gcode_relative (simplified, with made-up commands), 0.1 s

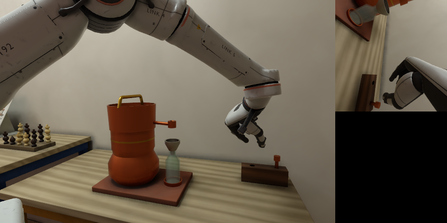R 876 -3 172, 67 -5 -74, 11 99 2, 26, tips 21 33 177, 22 100 179, 9 61 105, -14 57 93, -30 56 84. Camera 204 -403 371, 58 80 -12, 81 -59 -2

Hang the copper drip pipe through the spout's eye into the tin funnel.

G91 G1 X10.9 Y-9.7 Z-8.0 A-0.6 B-1.1 C-1.1 S26.5
